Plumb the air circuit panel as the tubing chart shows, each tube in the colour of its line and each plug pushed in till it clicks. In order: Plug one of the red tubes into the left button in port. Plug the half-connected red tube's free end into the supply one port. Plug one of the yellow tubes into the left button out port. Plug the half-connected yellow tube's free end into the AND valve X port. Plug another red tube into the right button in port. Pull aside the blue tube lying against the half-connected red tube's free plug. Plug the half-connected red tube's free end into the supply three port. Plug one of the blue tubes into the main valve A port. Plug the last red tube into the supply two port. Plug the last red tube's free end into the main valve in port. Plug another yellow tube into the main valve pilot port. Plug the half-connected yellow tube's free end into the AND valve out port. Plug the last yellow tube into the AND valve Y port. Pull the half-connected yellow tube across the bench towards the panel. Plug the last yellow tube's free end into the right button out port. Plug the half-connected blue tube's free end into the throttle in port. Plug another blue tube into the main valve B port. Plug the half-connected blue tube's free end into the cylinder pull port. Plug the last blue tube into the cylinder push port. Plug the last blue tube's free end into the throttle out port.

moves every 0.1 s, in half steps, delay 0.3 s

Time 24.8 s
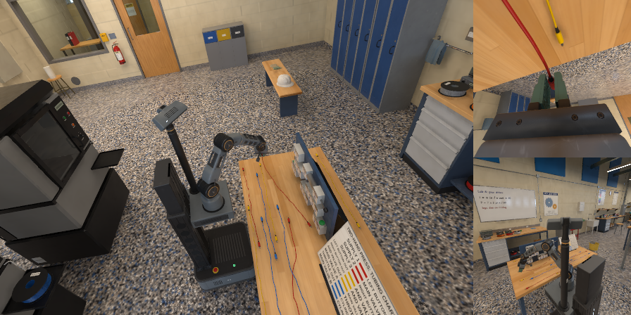C541 R503805597506593536401500517012e448714529

R406440524500510500500
R405440523503512501500
R406440522503512501500
R406438522501512502500
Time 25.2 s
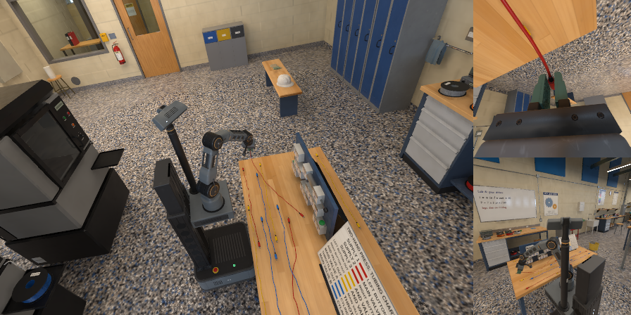C541 R485794601509593536403500524012e437708524

R406440522500512500500
R408442521500514500500
R412444516501516502500
R430456506499520503500
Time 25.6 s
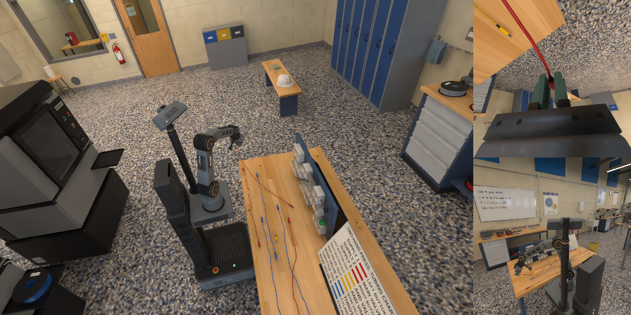C541 R462779606513592536406500534012e424703516

R486492478495526503500
R544530454493532504500
R575550440492536506500
R580552437492538506500
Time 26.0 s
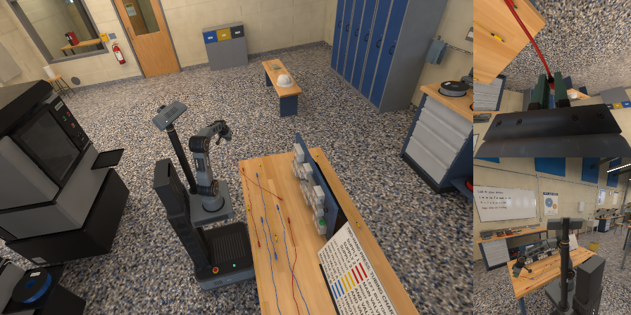C541 R449770608517592534411499546012e419702512

R580554437492536506500
R580554437493536507500
R579556435493536507500
R580554437493536507500
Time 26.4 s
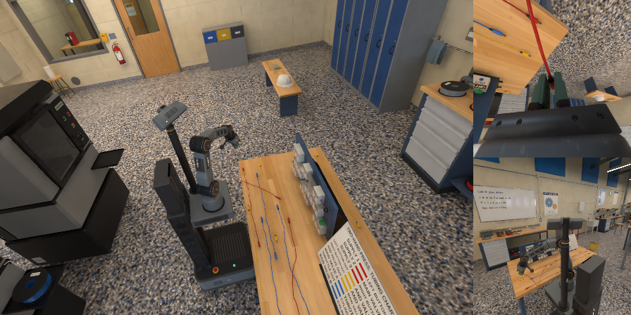C541 R466782593521595522429499570012e422702511

R580554437493536507500
R582554436494536506500
R583552437496534505500
R587550442496532505500
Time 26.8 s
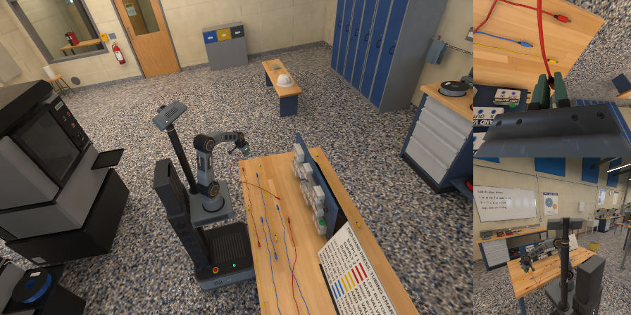C541 R481792581519597513448499585012e427703514

R590548447498528504500
R594546449500524500500
R599542453501520494500
R601540457502516492500
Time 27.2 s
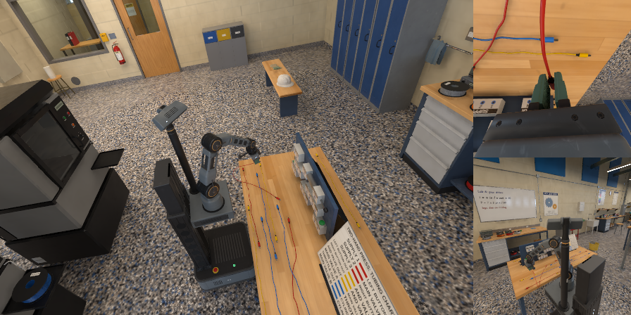C541 R501805567517598505473499596012e440707519

R604538462502512489500
R606534465501510487500
R609532468500508486500
R607530469502508484500
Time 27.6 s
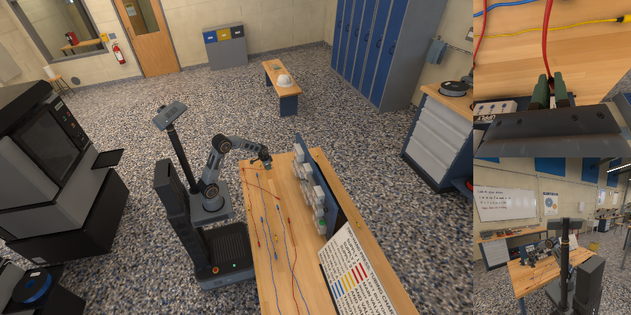C541 R520813558521598504484499599012e450712520

R593526477501506487500
R575522483501502490500
R556518494
R540512499501500497500
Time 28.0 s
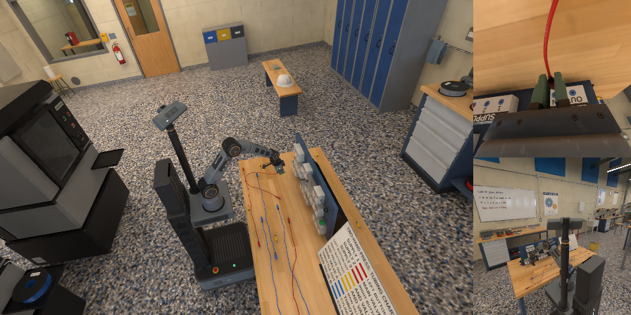C541 R542820551530595504491499600012e463721521

R523506502
hold
hold
hold
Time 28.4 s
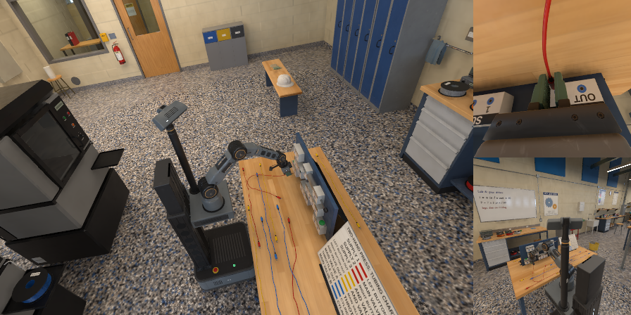C541 R553823550533594503492499600012e471728521

hold
hold
hold
hold
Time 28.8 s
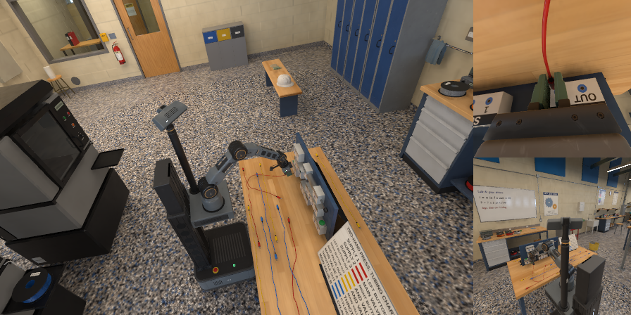C541 R553823550533594503492499600012e472729521

R506498506
R512496511499498498500
R514498510
R513498506
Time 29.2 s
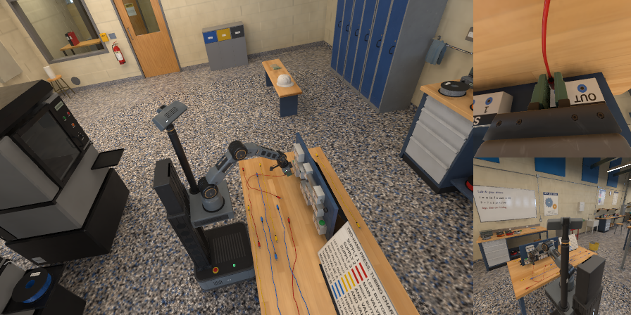C541 R553823550533594503492499600012e472729521

R516498502
R520500501500498500500
R523500502
R524498503
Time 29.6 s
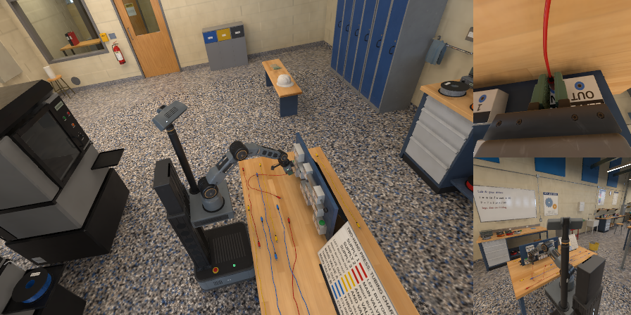C541 R556823552533594503491500600012e473731522

R521498503
R520498501500500500500
R513498501
R507498500
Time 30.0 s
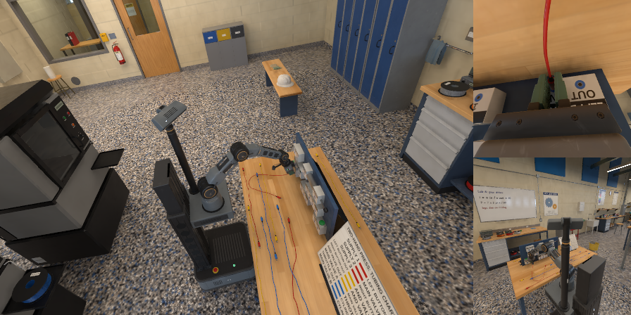C541 R558823552534594503490500600012e474733522

R504498499
hold
hold
R503496501
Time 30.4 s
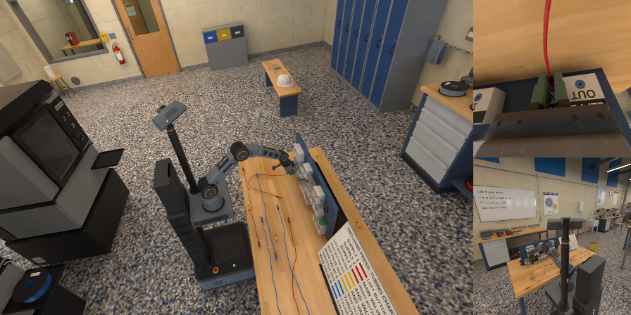C541 R558823552535594503490500600012e474732522

R500494500499500503515
R500494500499500503505
hold
hold
hold
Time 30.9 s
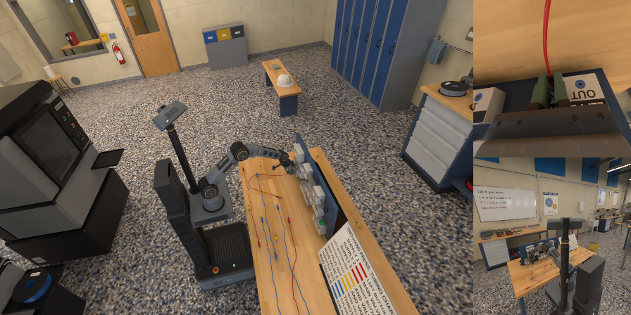C541 R558823552535594503490500600012e474732522

hold
hold
hold
hold
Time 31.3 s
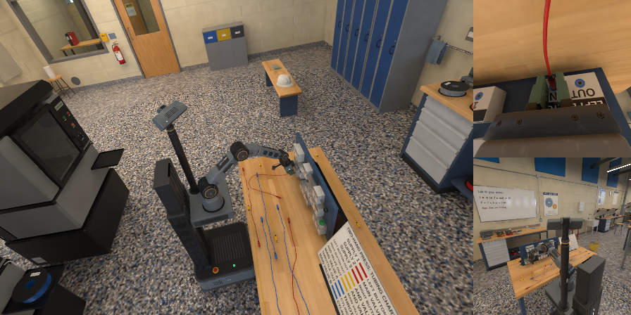C541 R558822552534594503490500600017e474732522

R497502499
R493504500501500502483
hold
R497500499
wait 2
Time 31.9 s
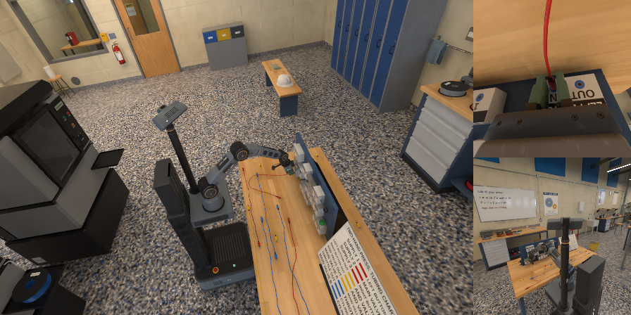C541 R557823552534594503490500600017e474731522

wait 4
R504500499
R510500501
R512500499
hold
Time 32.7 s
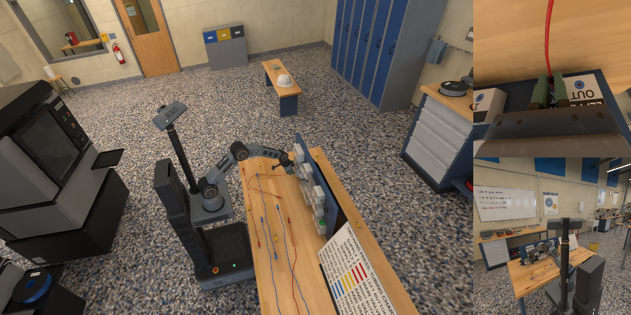C541 R557823552533594503490500600012e473731522

R504500499
R499500498
hold
hold
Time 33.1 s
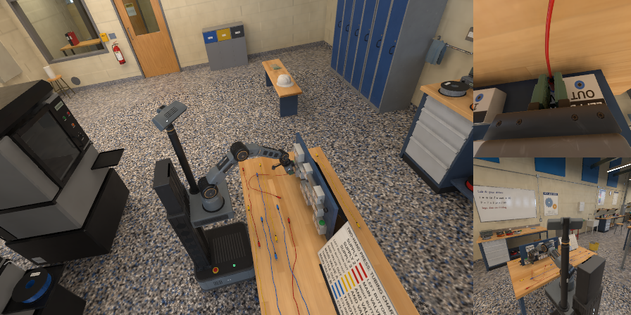C541 R557823552532595503490500599012e474732522

R500498500
R502496499
R507496500
R513498501
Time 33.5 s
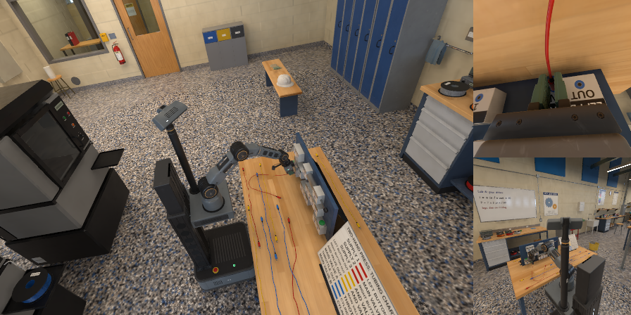C541 R557823552533594504490500599012e474732522

R514498500
R513498501
R507498500
R500500500
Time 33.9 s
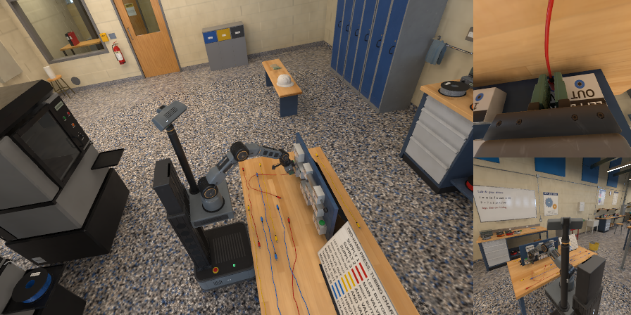C541 R557822552532595503490500600012e474732522

hold
hold
R497500499
hold
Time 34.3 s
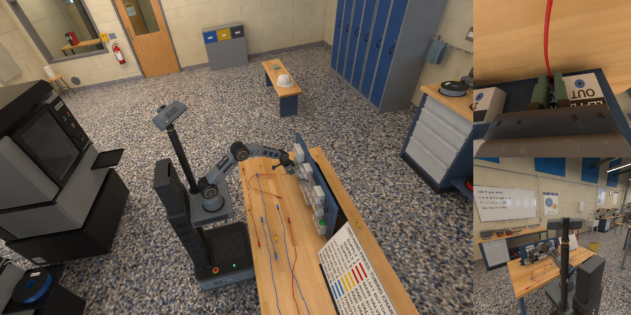C541 R558822552533594503490500600012e474732522

hold
R499500498500500500515
R500500500500500500508
hold
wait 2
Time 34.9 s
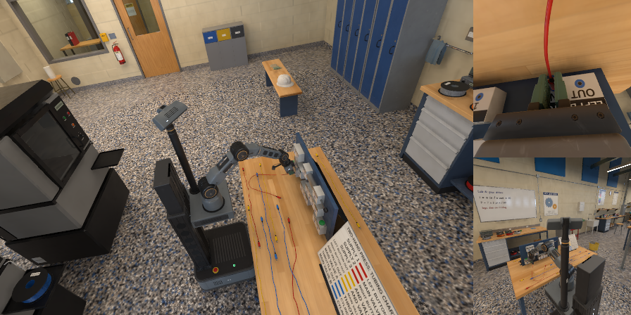C541 R558822552534594504490500599012e474731522

hold
hold
R499494498
R487476492500504500500
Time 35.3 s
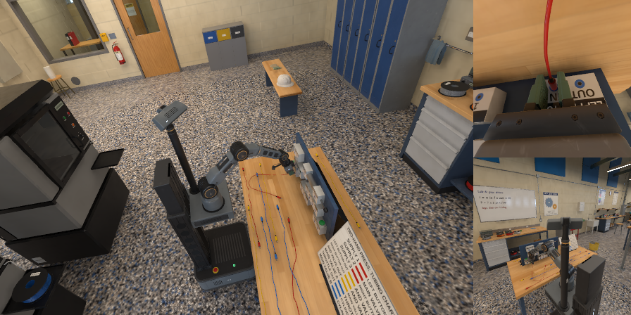C541 R557822552534594504490500599020e474731522

R471460478500508500500
R455470451499518498500
R448494422501530497500
R446510409501536497500
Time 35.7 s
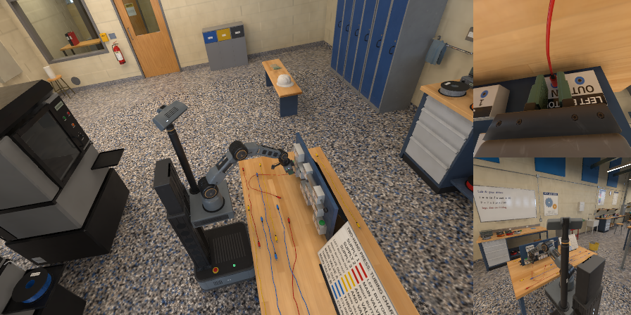C541 R556819551534594503492500600020e472730522

R447512406499536496500
R445514407498536497500
R445514407499536498500
R451512415499532498500
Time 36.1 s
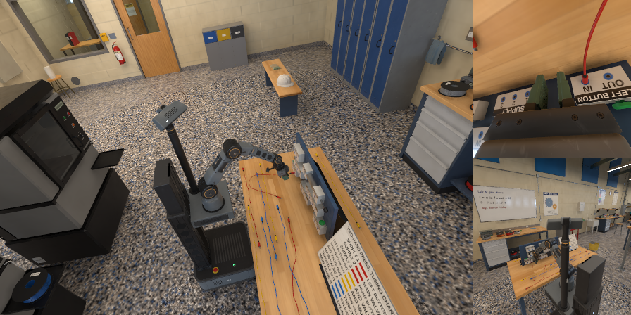C541 R544818534536593496514499599020e464720515

R457510425498528497500
R469508446498522497500
R479504466499514498500
R491502482498508501500
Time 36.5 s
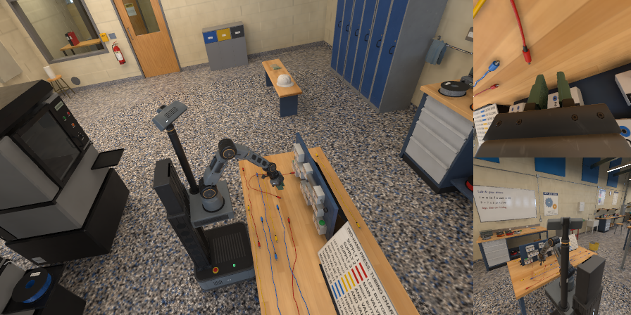C541 R533820515536592486538499593020e458714509

hold
R500500500500500500500
hold
R500500500
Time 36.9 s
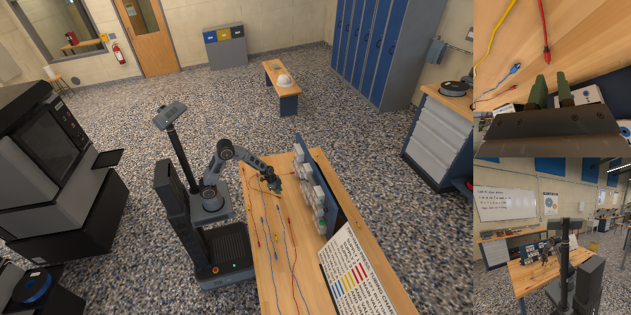C541 R529821508535592482546500589020e456712506

hold
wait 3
R496516501500508500500
R491534501500516500500
R488546501500518500500
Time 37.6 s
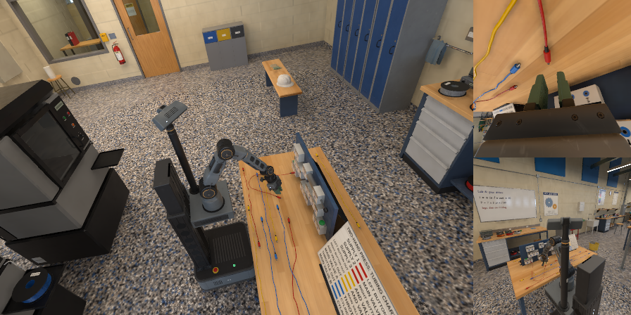C541 R529821509535592482546499589020e456712506

R488548501500516500500
R491540501
R498530501
R500522500
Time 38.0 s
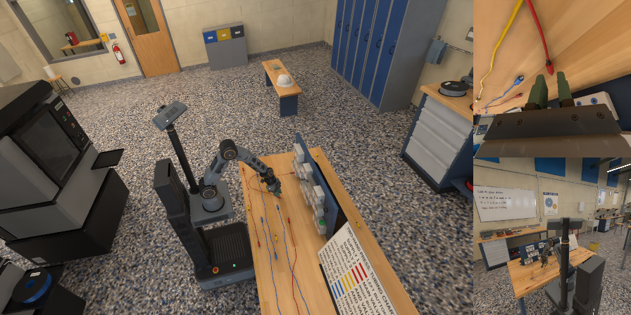C541 R527829509533592479555499583020e460715508

R500516500
R500510500
R500510500501502502480
hold
